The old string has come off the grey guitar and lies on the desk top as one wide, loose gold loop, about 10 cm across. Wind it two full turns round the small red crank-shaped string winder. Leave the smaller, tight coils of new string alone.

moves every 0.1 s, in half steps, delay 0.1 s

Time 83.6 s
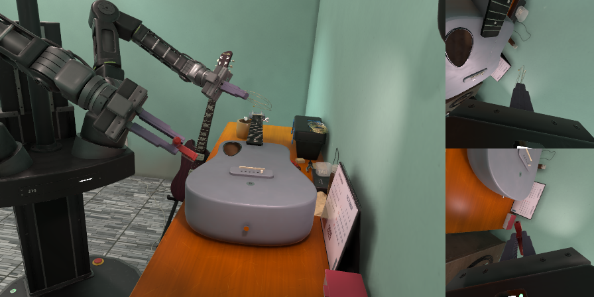C520 R480559409587549490547427550013e345492429 L520556523570518431545413522000e401503571

R498498500502502500500 L500500373543546460500
R498498500515510499500 L496504372539546459500
R498498500529516496500 L492508374535548458500e581498503
R498500500542522494500 L485510376529548457500
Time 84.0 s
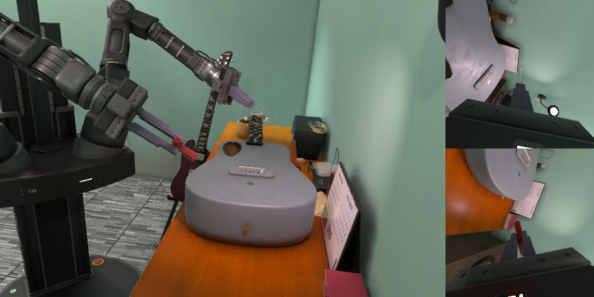C520 R480559409587549489549423542013e345492430 L521557494549526417516403479000e418502572

R498500500548528494500 L481512377525548456500
R498498500550530494500 L476514381520546455500
R498498500548528494500 L471514384513546456500
R498498502536520493500 L468516389509544457500e587500457
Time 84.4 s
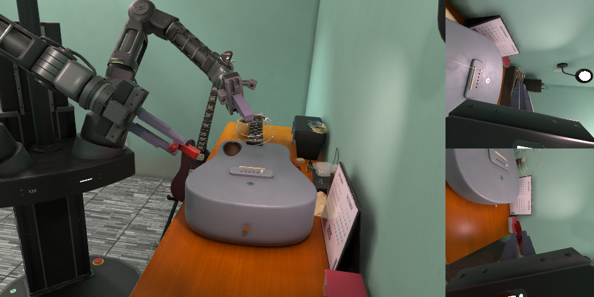C520 R480559409586549489549413501013e345492430 L517560467525529408472411464000e438501565

R496498499523512497500 L465518395505542458500e583506456
R498498500 L461516404498540461500e578520467
L459516414495536464500e577540483
L455518421490534467500e578558498
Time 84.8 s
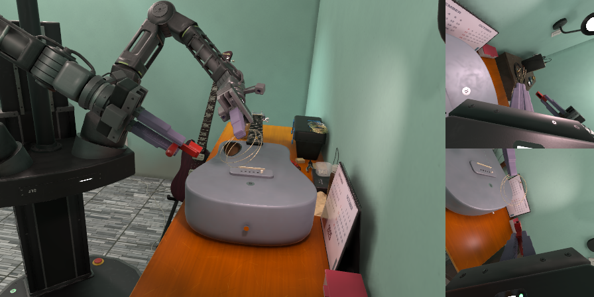C520 R480559409586549489547413484013e345492430 L509564443503526404436426478000e456505558

L450518426486532469500e577570502
L448518436482528470500e569572504
L449514449481522472500e559572502
L458510467486516479500
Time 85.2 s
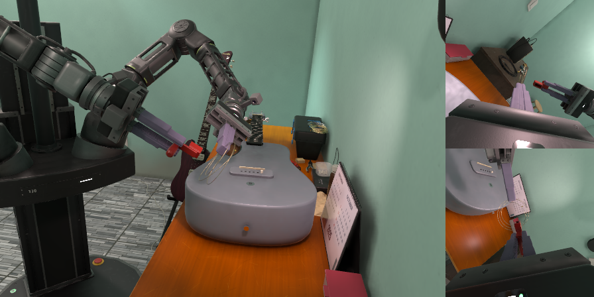C520 R480559409587549489547413484013e345492430 L499568427486517402417444503000e471521558

L473506484490508488500
L487500495495504495500
L494498499
hold
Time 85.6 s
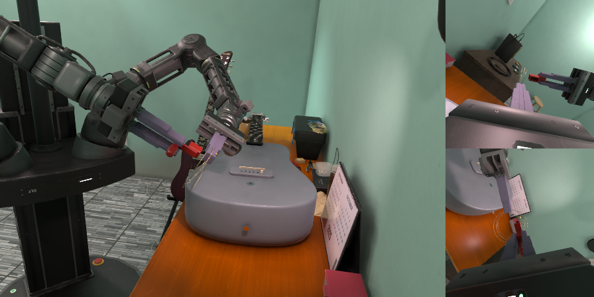C520 R480559409587549489547413484013e345492430 L494569424481512403413452511000e474526559

hold
hold
hold
hold
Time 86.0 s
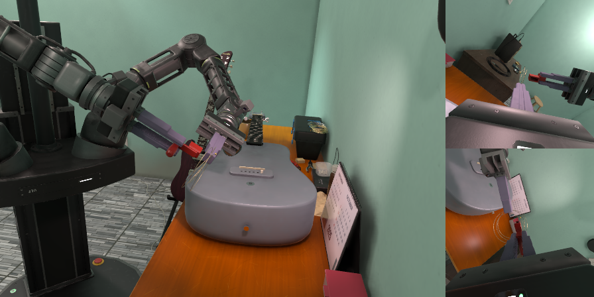C520 R480559409587549489547413484013e345492430 L494569424481512403413451511000e474526559

L497498504
hold
hold
hold
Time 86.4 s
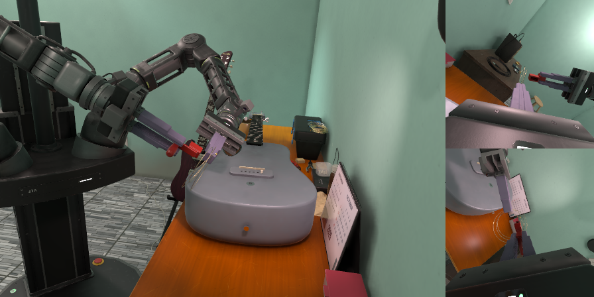C520 R480559409587549489547413484013e345492430 L494569424481512403413451511000e474525559

hold
hold
hold
L489494502
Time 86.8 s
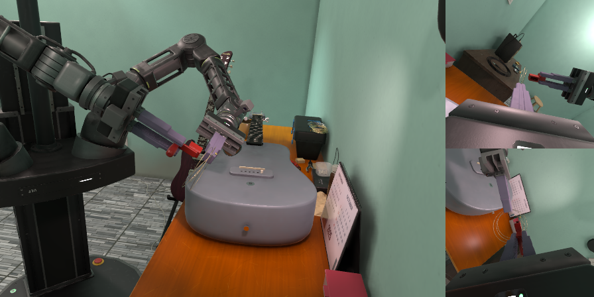C520 R480559409587549489547413484013e345492430 L494569424481512403413451511000e474525559

R496498501498498500500 L481488502
R496498501494496501500 L475484503
R496498499492496500500 L473484504
R498498500492496500500 L473486504
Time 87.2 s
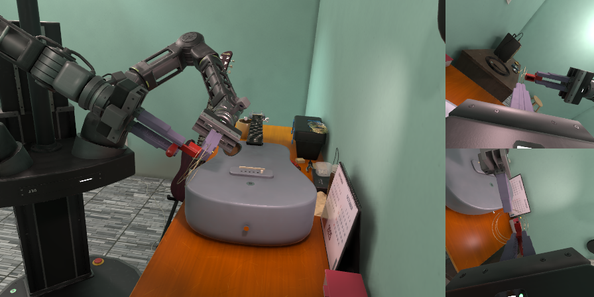C520 R480559409587549490548413488013e345492430 L490567424481512403413451511000e471523561

R498498500492496500500 L475490503
R498498502492496500500 L479494502
R498498502494496501500 L483500503
R498498502494496501500 L487502501
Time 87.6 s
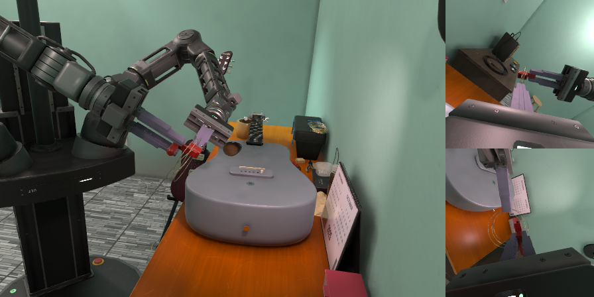C520 R480559409587549489549413494013e345492430 L486566425481512403413451511000e470523562

L492502500
R496498499498500500500
hold
hold
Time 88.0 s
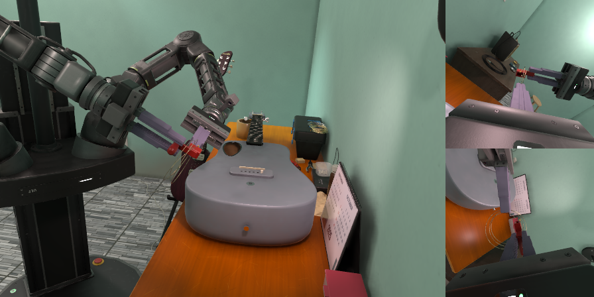C520 R480559409587549489549413498013e345492430 L485566425481512403413451511000e470523563

hold
R498498502496496501500 L495500497
R498498502489494502500 L493502492
R498498500487494501500 L494502491
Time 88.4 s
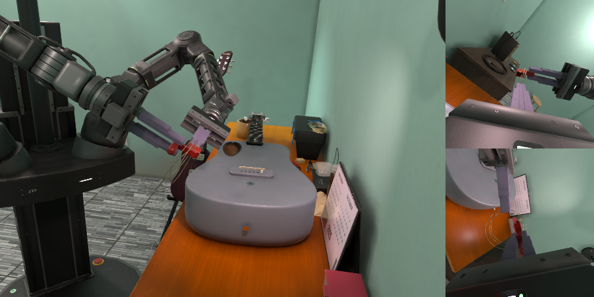C520 R480559409586549489549413501013e345491430 L484567424481512403413451511000e471524562

R498498502485492501500 L494502491
R496498501485492501500 L494500489
R496498501485492501500 L496498489
R498498500487492501500 L498498491
